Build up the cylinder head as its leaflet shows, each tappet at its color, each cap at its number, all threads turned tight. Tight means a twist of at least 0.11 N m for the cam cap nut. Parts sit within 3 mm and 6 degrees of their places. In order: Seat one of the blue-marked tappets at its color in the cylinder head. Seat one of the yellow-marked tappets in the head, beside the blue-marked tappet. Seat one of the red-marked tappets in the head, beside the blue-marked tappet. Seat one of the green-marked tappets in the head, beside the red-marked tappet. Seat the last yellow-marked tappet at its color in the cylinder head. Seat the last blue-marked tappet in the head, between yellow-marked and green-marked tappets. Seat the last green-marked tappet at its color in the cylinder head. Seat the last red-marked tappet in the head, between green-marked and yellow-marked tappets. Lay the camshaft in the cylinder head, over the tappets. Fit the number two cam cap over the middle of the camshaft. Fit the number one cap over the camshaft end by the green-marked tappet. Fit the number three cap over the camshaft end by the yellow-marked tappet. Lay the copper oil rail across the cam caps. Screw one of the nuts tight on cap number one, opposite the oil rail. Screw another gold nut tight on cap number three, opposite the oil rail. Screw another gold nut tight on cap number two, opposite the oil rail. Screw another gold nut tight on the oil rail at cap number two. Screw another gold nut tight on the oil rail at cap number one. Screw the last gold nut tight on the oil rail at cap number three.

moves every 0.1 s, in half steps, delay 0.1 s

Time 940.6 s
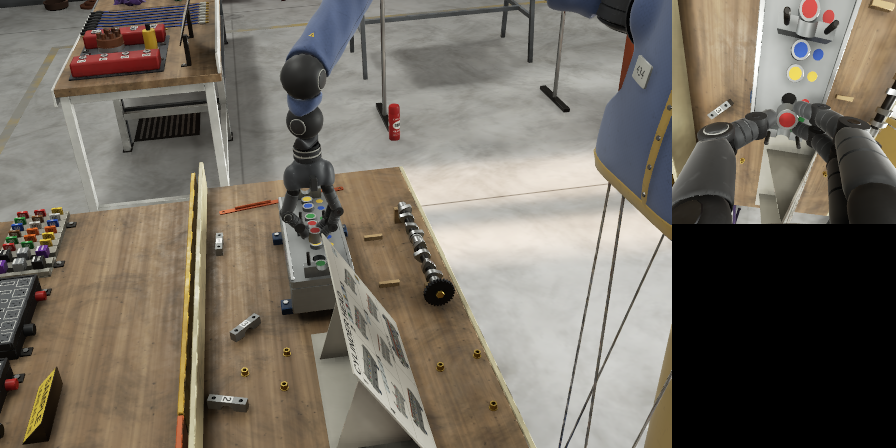C532 R472719604500600500596500528018t500480676i515521678m485522678e521578684

R507546503e500552512
R503522498
R503504498
hold
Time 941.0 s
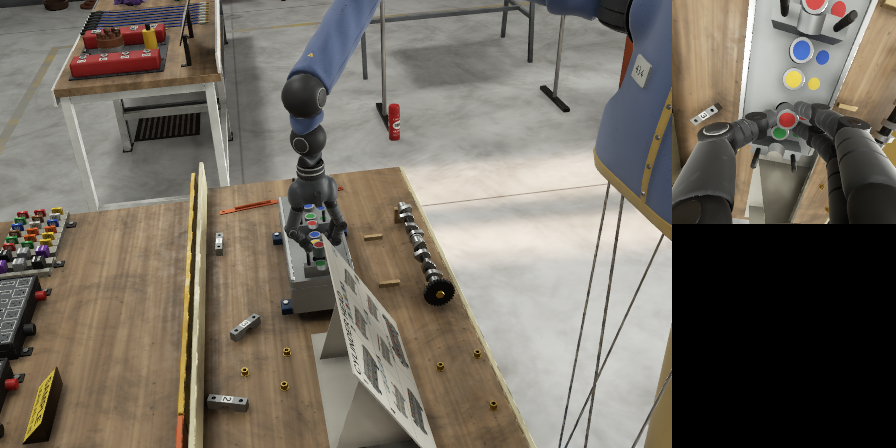C532 R473728605500600500595499530018t500480676i515521678m485522678e521587686

hold
hold
hold
hold
hold
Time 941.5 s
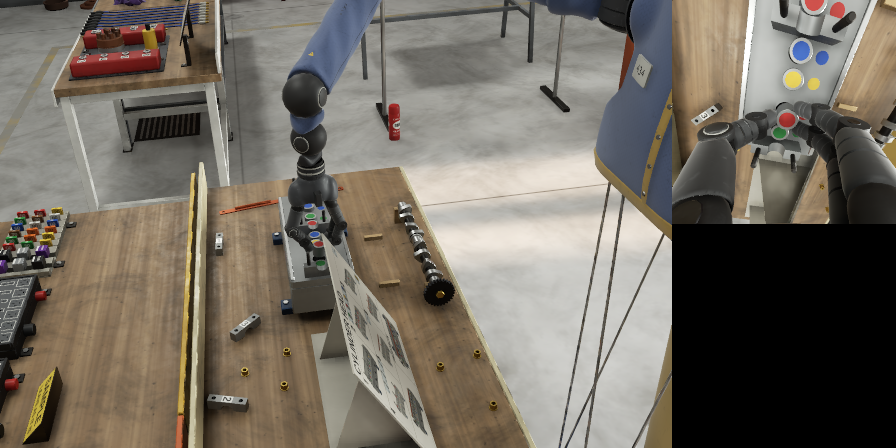C532 R473728605500600500595500530018t500480676i515521678m485522678e521587686

R501496497
hold
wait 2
R502498496
R502500496
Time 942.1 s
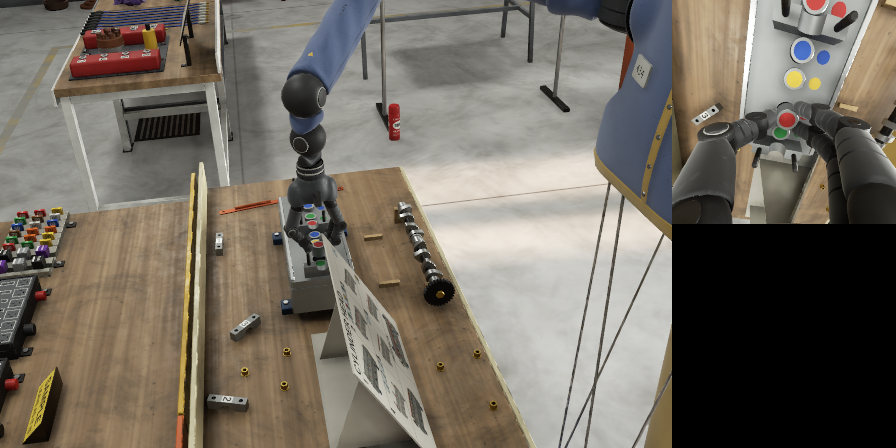C532 R473728605500600500595500530018t500480676i515521678m485522678e521587686

R501502494
R499502496499500498500
R501502497
R503504498
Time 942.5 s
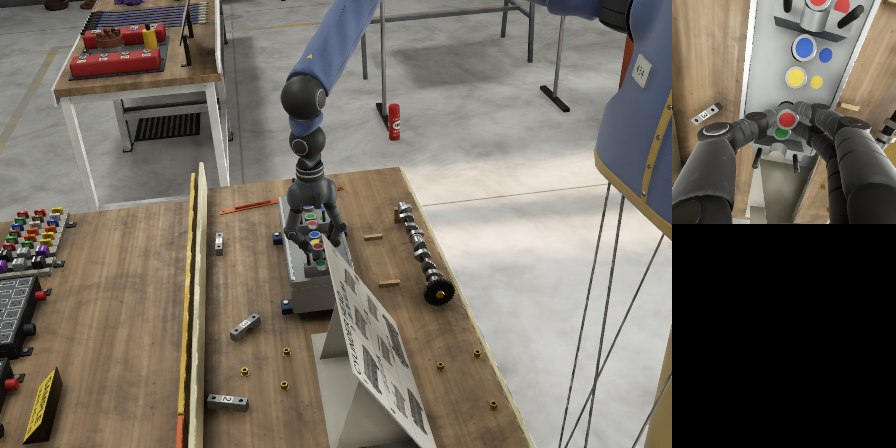C532 R473729604501600500595499530018t500480676i515521678m485522678e520588685

R503506498
R503506498
R503506498
R503508498
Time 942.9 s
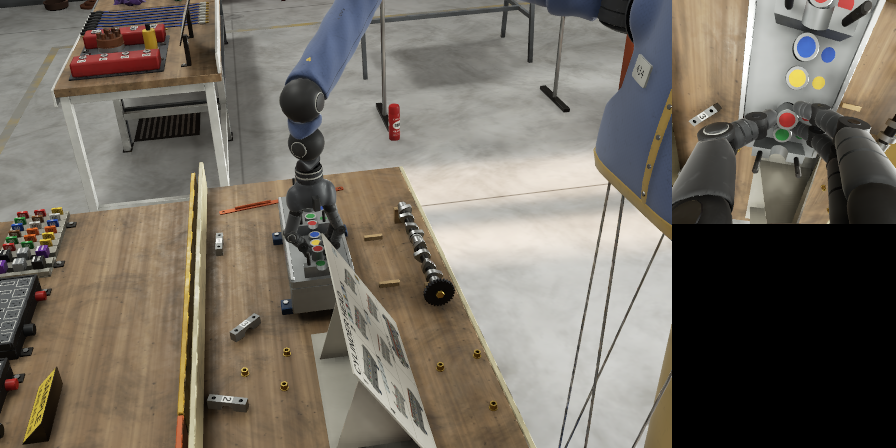C532 R472730604501600500595499530018t500480676i515521678m485522678e520589685

R502508499
R502508499t500514495i500486495m500485495
R501502497
hold
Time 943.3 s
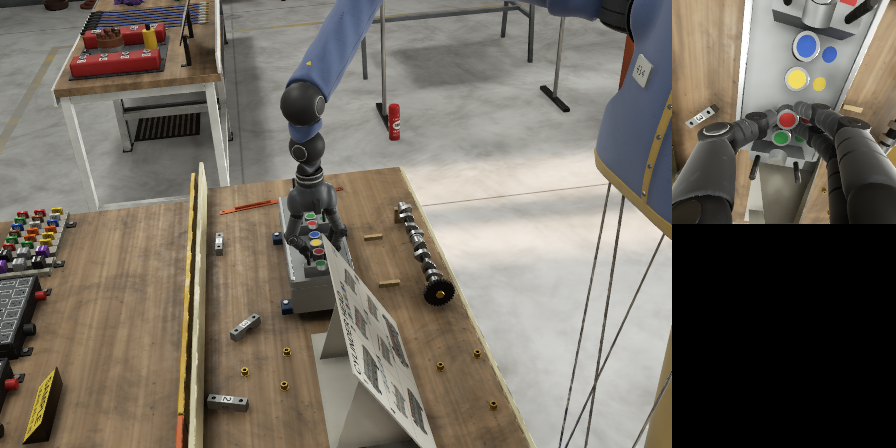C532 R473732604501600500595499530018t500480676i515521678m485522678e520590684

hold
Rt500512496i500490497m500489496
R502492499t500504499i500497499m500496499
R502490499t500499500i500501500m500501500
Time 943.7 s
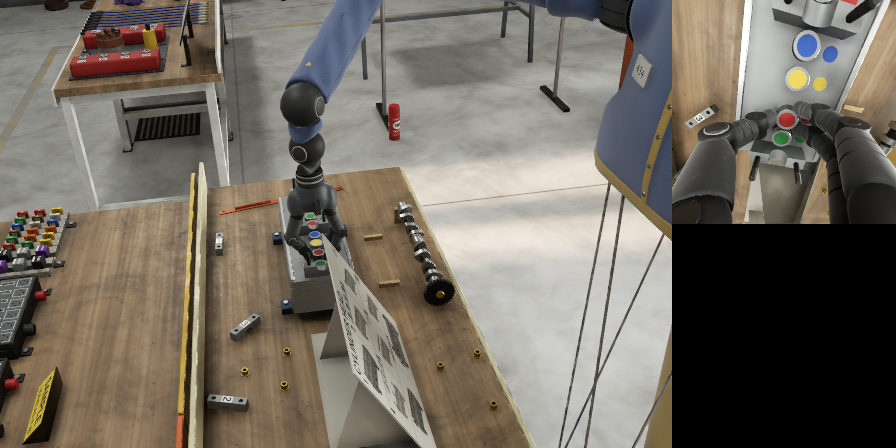C532 R473733604501600500595499530019t500480677i515521678m485522678e520590684

Rt500498500i500502500m500502500
R503494498t500497499i500503500m500503500
Rt500497500i500504500m500504500
Rt500492500i500507500m500507500
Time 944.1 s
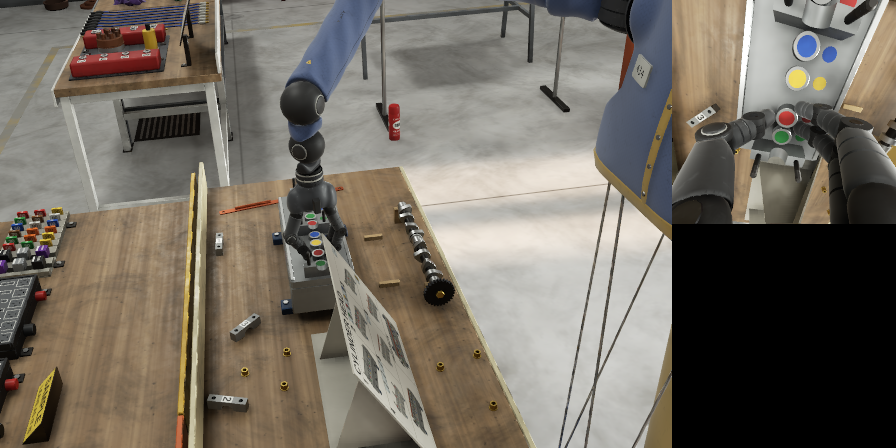C532 R473732604501600500595499530025t500477676i515524678m485525678e520590685

Ri500505500m500504500
hold
hold
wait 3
R504474499t500492500i500508500m500508500
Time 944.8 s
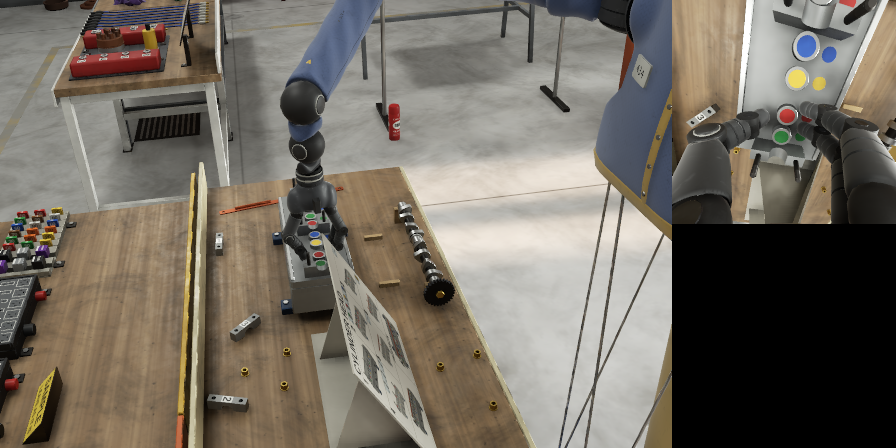C532 R473732604501600500595499530037t500469677i515529678m485529678e520590685

R508452502t500484500i500516500m500516500
R535448513501504502500i500515500e524474532
R565460527501508502500e536480548
R586476537500514500500e547492560
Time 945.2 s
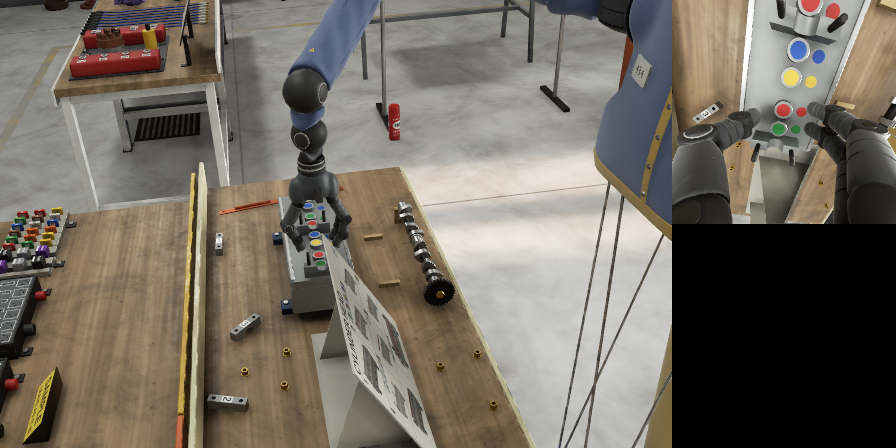C532 R476724606500600500596500529063t500456677i515542678m485542679e523586689

R597488542500518500500
R598494544500520500500
R599496543500522500500
R599500543501524497500e559514562
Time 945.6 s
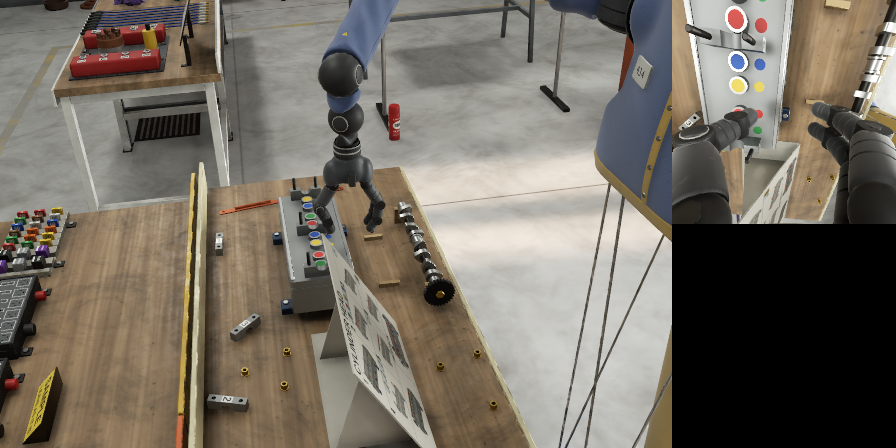C532 R495721615499600500599501517069t500454677i515545678m485545678e534586703

R599502543501524497500e559508557
R599506543501522497500
R599516543502522499500
R593534540500522500500
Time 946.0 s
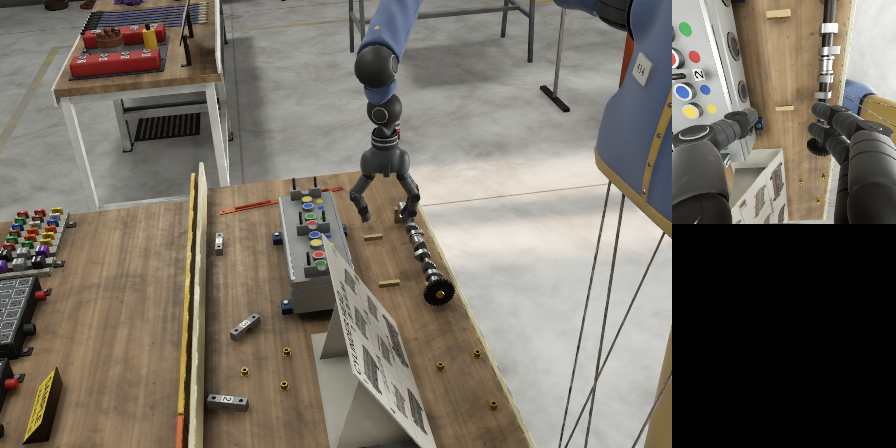C532 R516722625499600500600501499069t500454677i515545678m485545678e548588716

R583548536499520498500
R564560528501516497500e535534525
R540564517502512499500e514530510
R519554504500508500500
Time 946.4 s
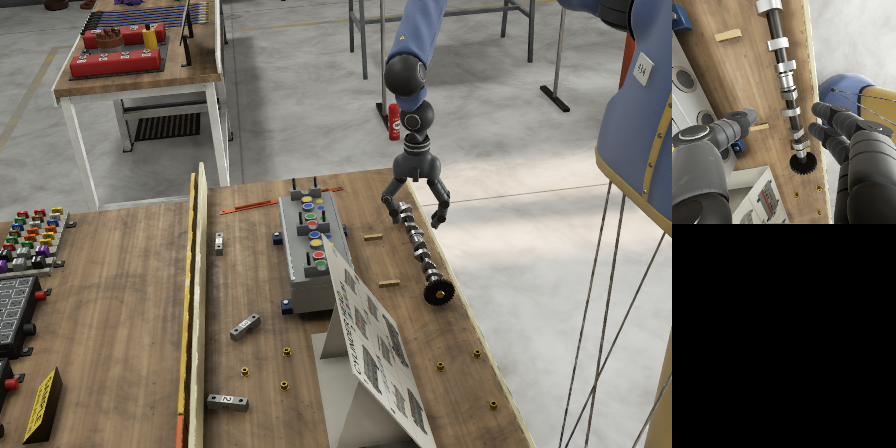C532 R534732633500600500599500484069t500454677i515545678m485545678e558595724

R509540499e513534508
R504524499e514532507
Re513512508
hold
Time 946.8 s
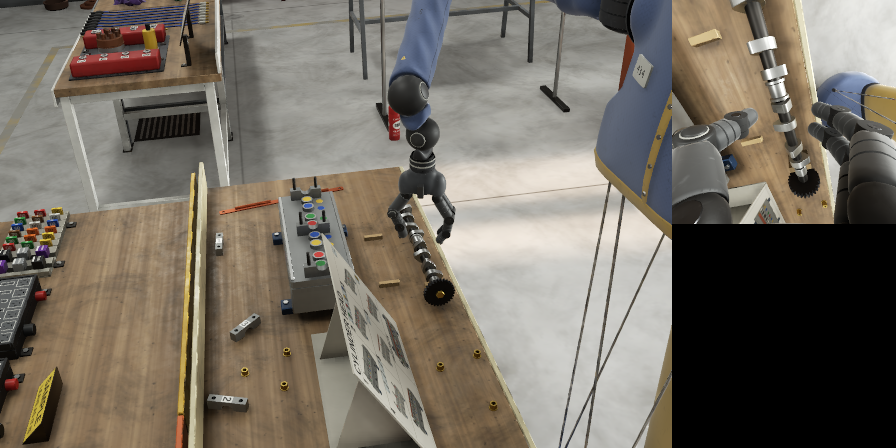C532 R536742634500600500598500481069t500454677i515545678m485545678e559602725

hold
hold
hold
hold
R502518496t500505500i500495500m500495500e506522501
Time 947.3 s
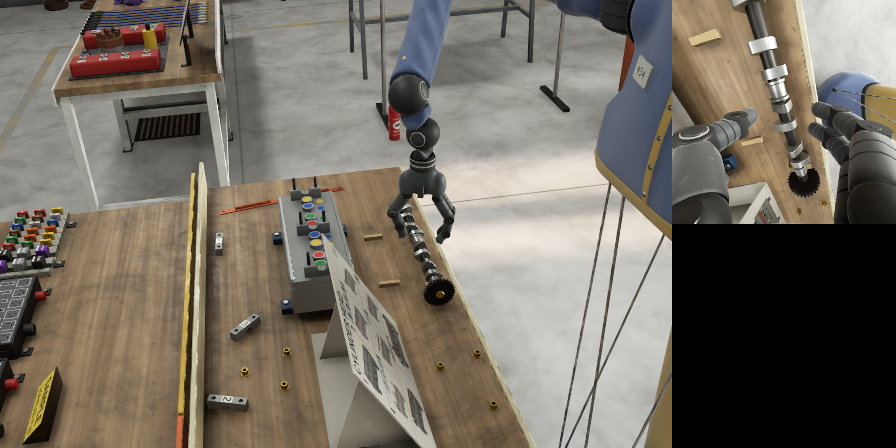C532 R536742634500600500598500481069t500454677i515545678m485545678e559602725

R502540496e506540501
R502548496t500505500i500495500m500495500
R499542496t500505500i500495500m500495500
R502530496t500505500i500495500m500494500
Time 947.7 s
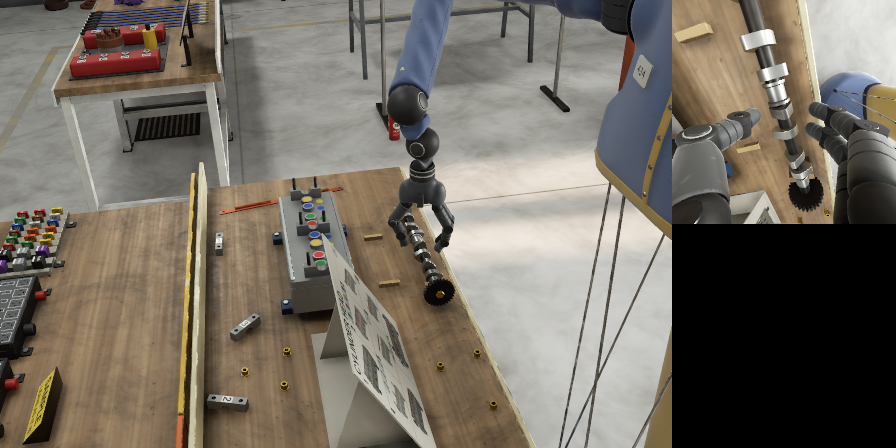C532 R536749633500600500598500481060t500458677i515541678m485541678e558608724

R503520498t500505500i500495500m500494500
R503510498t500505500i500495500m500494500
R503506498t500505500i500495500m500494500
Rt500505500i500495500m500494500
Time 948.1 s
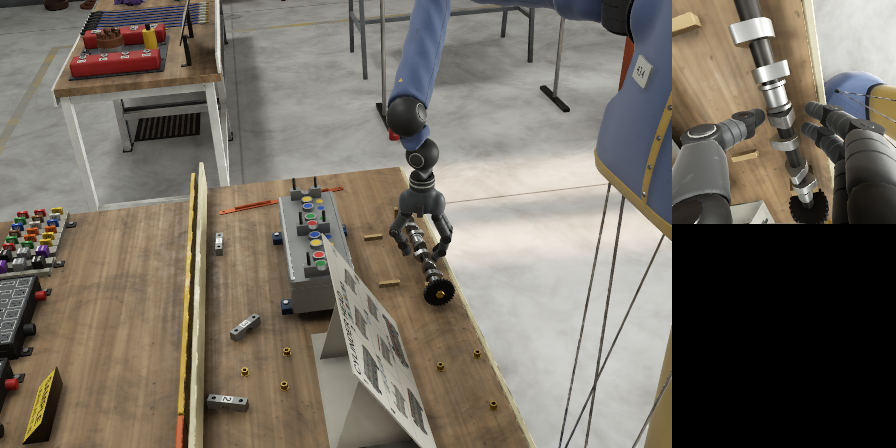C532 R536755633500600500598500481048t500464677i515536678m485534678e557611722

R502498499t500505500i500495500m500494500
Rt500505500i500495500m500494500
Rt500505500i500495500m500494500
Rt500505500i500495500m500499500
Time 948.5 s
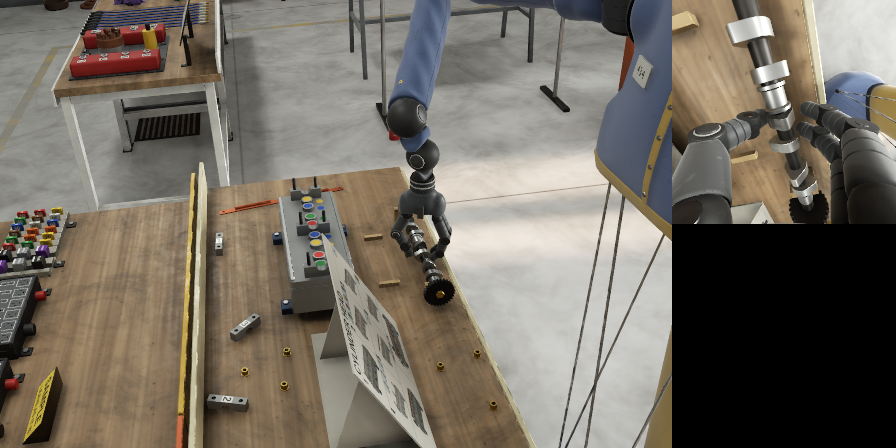C532 R536755633500600500598500481036t500470677i515529678m485528679e557611723

Rt500500499i500495500m500500499
Ri500495500
Rt500499500i500495500
Ri500495500
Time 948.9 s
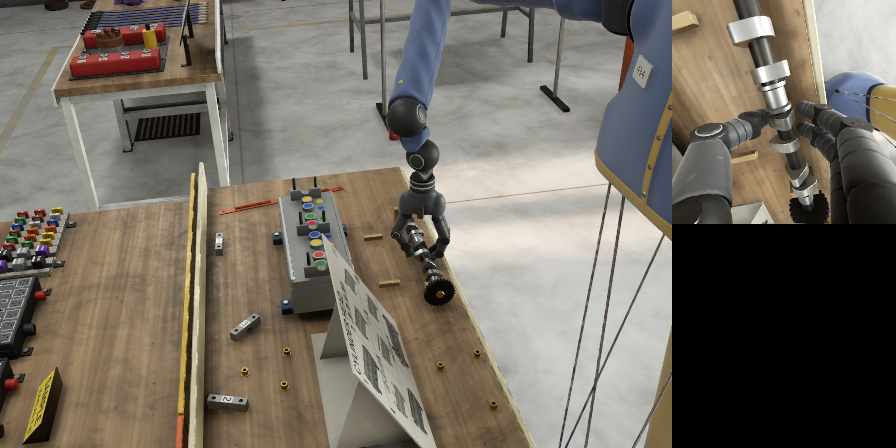C532 R536755633500600500598500481032t500471676i515524678m485528678e557611722

Ri500495500
Ri500495500
Ri500495500
Rt500502500i500499500
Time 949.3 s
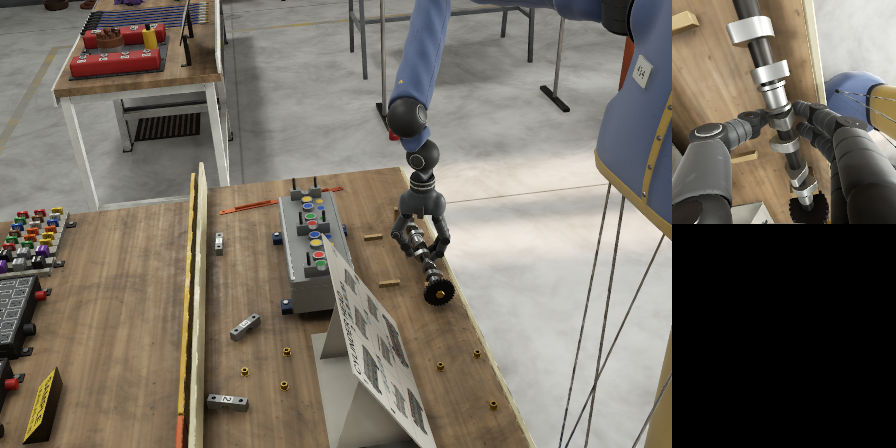C532 R536755633500600500598500481030t500470677i515518678m485528678e557611722

Rt500511497i500493497m500492498
Rt500520493i500486494m500485495
Rt500521492i500484493m500483495
Rt500521491i500483493m500482494
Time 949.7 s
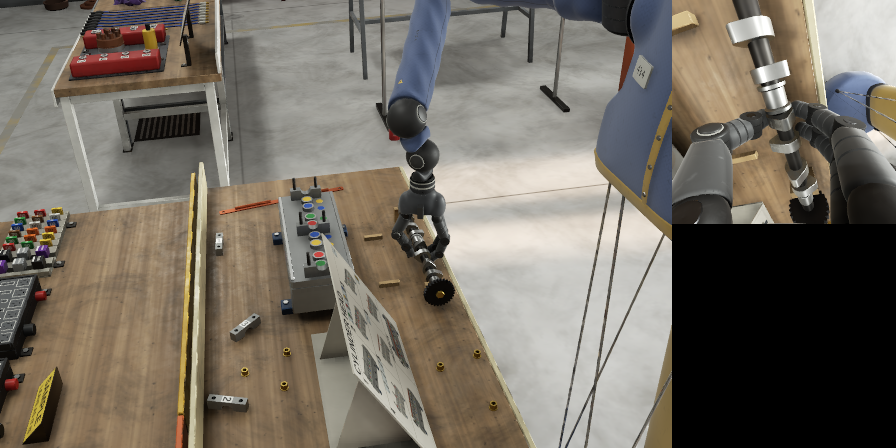C532 R536755633500600500598500481025t500474676i515516678m485526678e557611722

Rt500523490i500482492m500481493
Rt500525489i500480491m500479493
hold
R503492498
R503490498
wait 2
R503484498503502501500
R503480498
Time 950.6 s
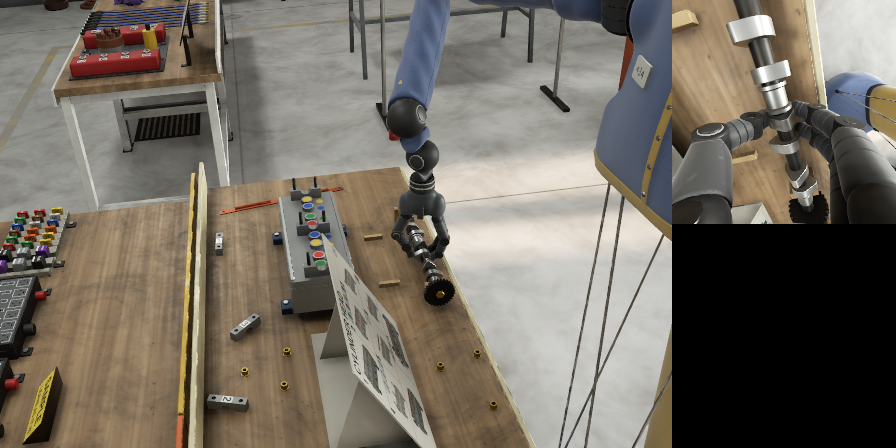C532 R536756633500600500598500481023t500475676i515516677m485525678e557611722

R502470496504502499500
R502462496506502501500
R502454496
R503440498
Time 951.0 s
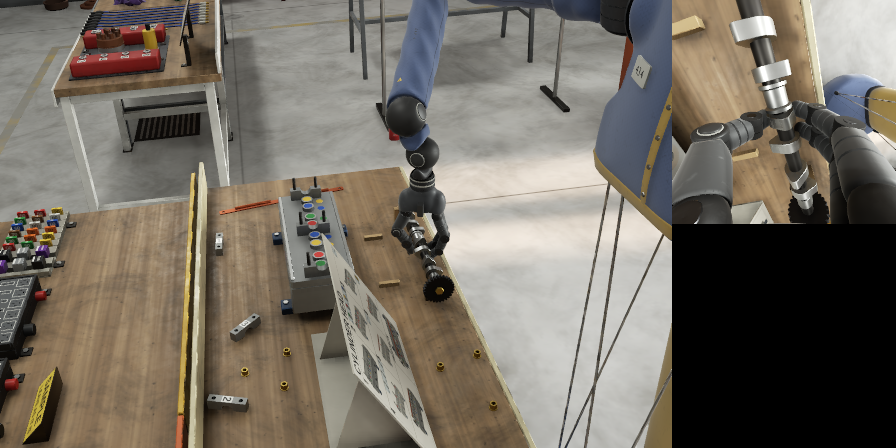C532 R536752633500600502598500481023t500475676i515516678m485525678e555610721

R501442497
R501454497
R501468497e505482504
R501476497
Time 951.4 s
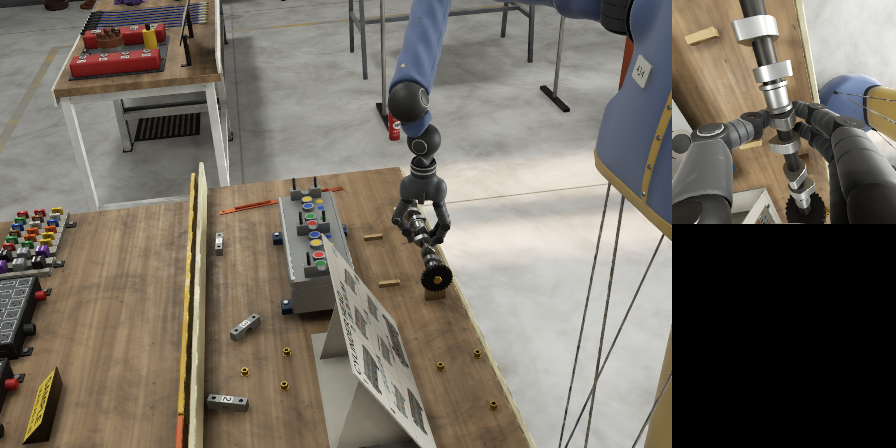C532 R536744633500600503598501481023t500475676i515516678m485524678e557607723

hold
R503484498
hold
R503486498
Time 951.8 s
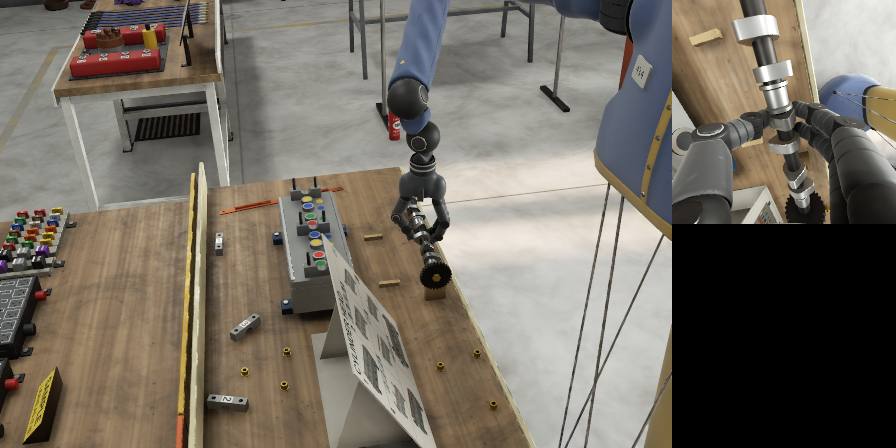C532 R536742633500600503598501480023t500475676i515516678m485524678e557605723

hold
hold
R502470499
R501450497
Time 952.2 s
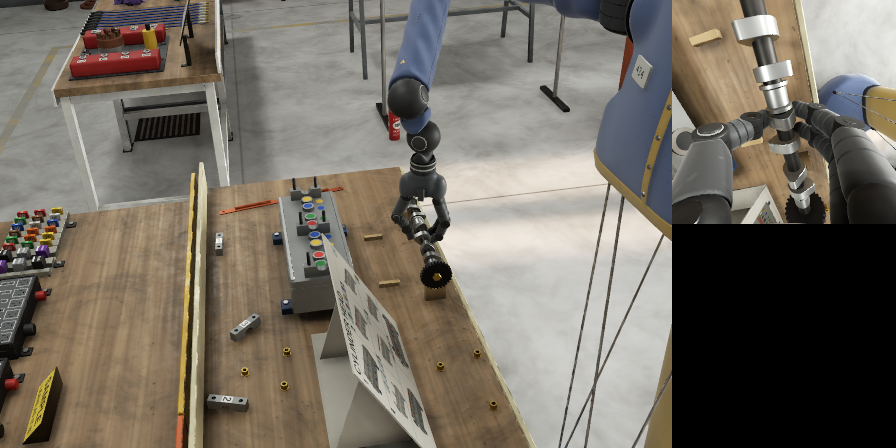C532 R536742633500600503598501480023t500475676i515516678m485524678e557605723

R496432498500498500500
R493422497
R482412495498498501500
R472410494
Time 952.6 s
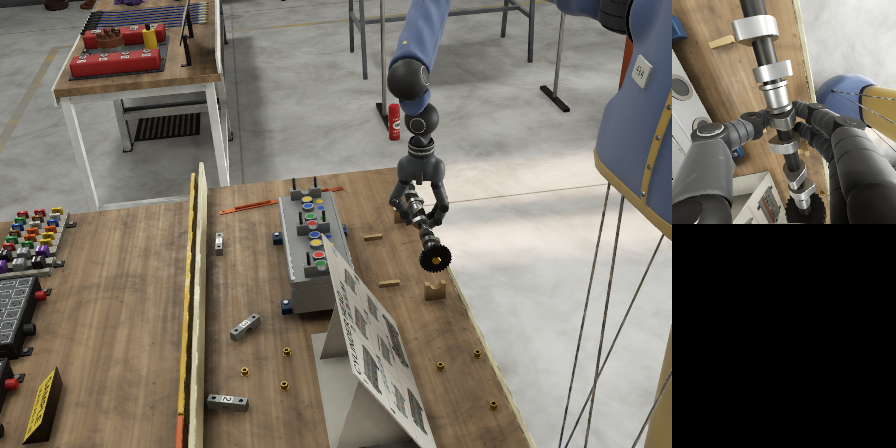C532 R534730633500600502598501482023t500475676i515516678m485524678e560601725

R460414493e503460501
R447420489
R434434486502498499500
R426450486
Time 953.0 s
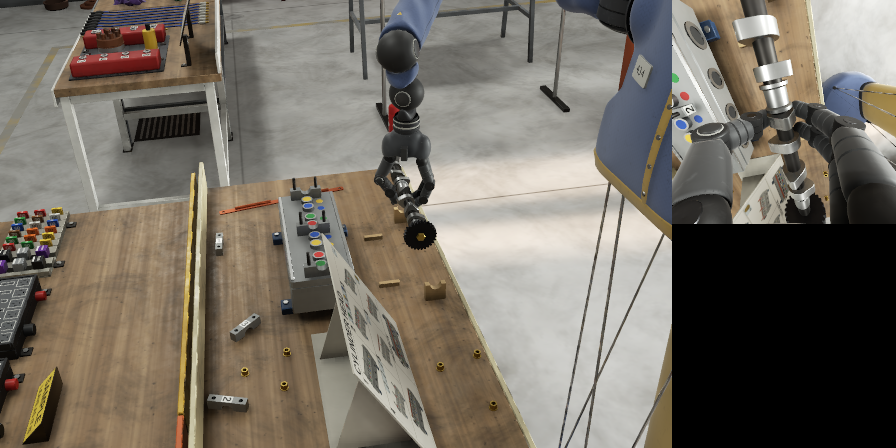C532 R524714631499600501598501482023t500475676i515516678m485524678e560594725

R420464488500498500500
R419474489e469486475
R417482487501498502500
R416484485
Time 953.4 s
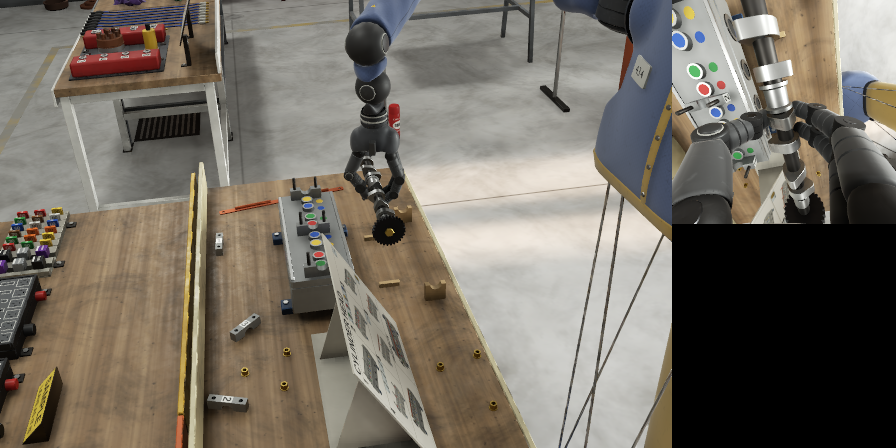C532 R506710629501600501599500484023t500475676i515516678m485524678e552591720

R416486485501498502500e461494466
R417486487501498502500
R417488487
R420490488499498503500
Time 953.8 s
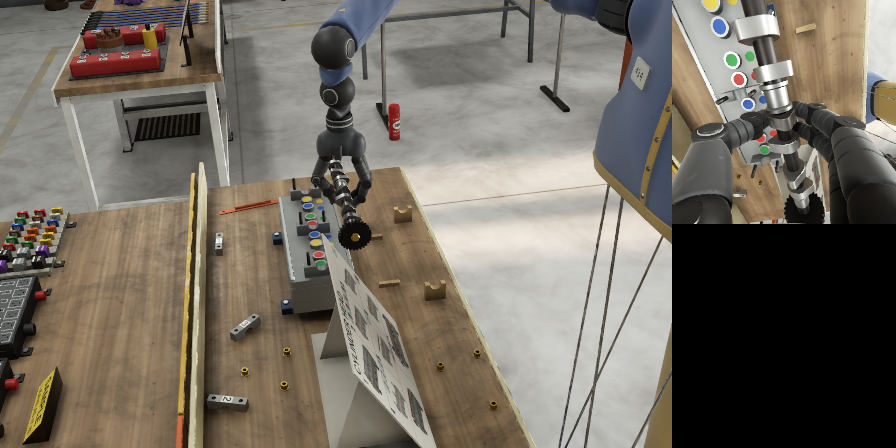C532 R488711627501600501599499485023t500475676i515516678m485524678e543589712

R430506488e465496465
R444520491
R465530494502498503500
R486534497
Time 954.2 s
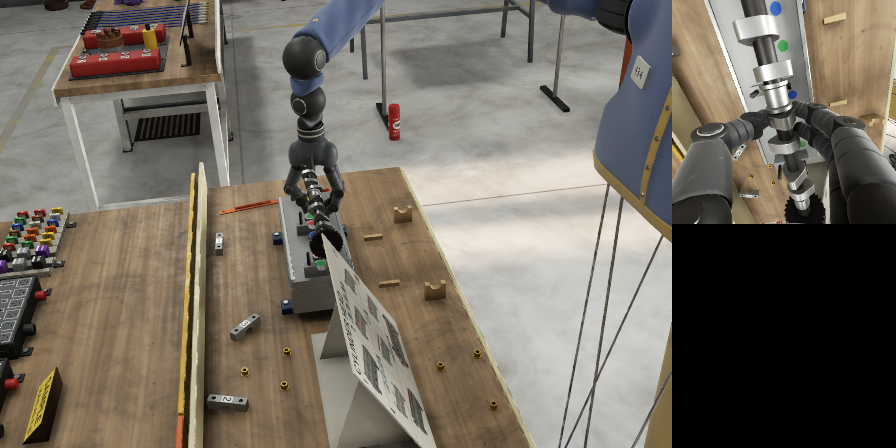C532 R473716625501600501599499486023t500475676i515516678m485524678e535590704

R499528498
R503518498
R503502498
hold
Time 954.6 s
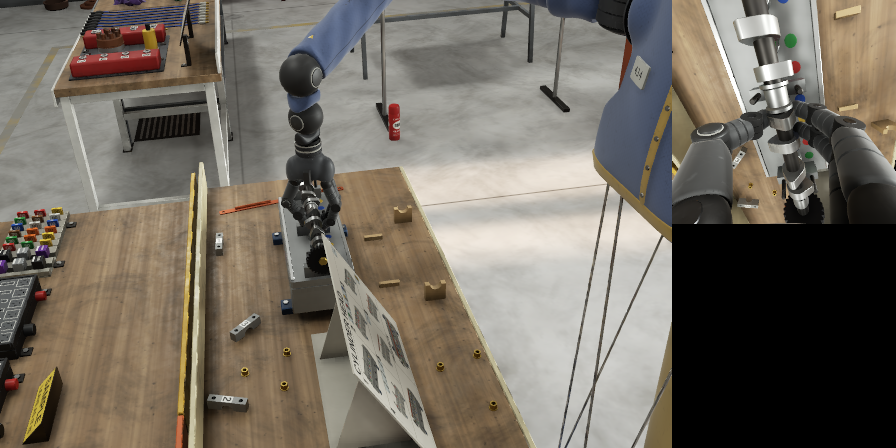C532 R472724624500600501599500487023t500475676i515516678m485524678e532594701

hold
hold
R503486498
hold
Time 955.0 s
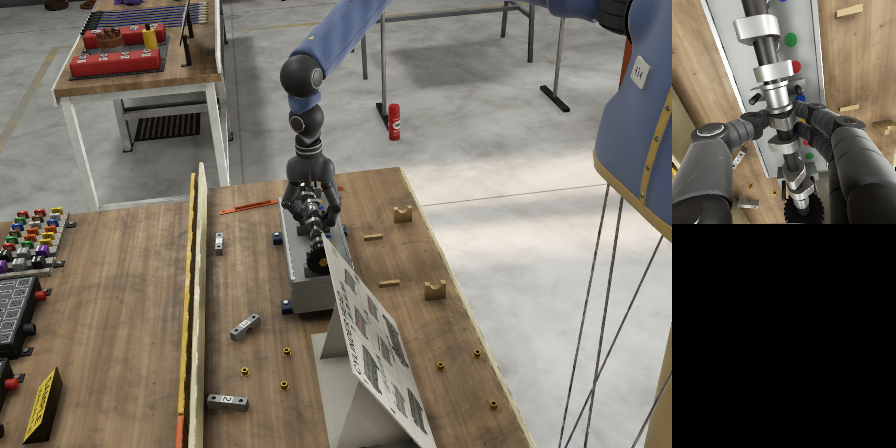C532 R472724624500600501599500487023t500475676i515516678m485524678e532594701

hold
hold
R503488498
R503490498501500497500
R502494499
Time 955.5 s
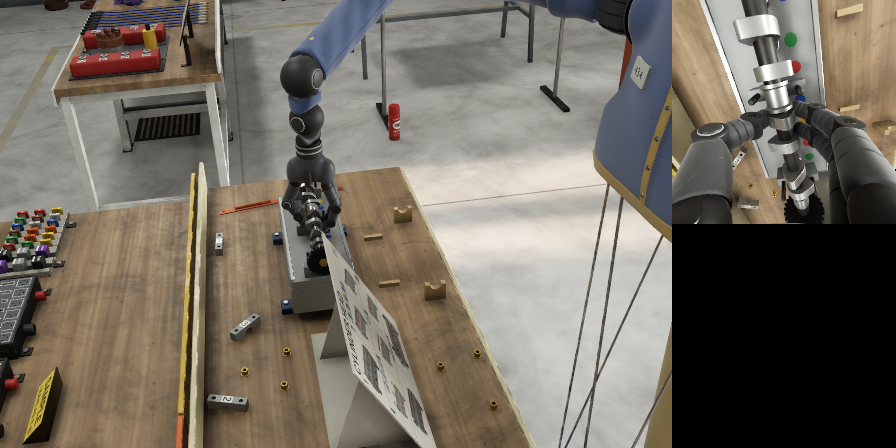C532 R472725624500600501599500487023t500475676i515516678m485524678e532595701

R501496497501500497500
R502496496501500497500
R502494496501500497500
R503494498501500497500
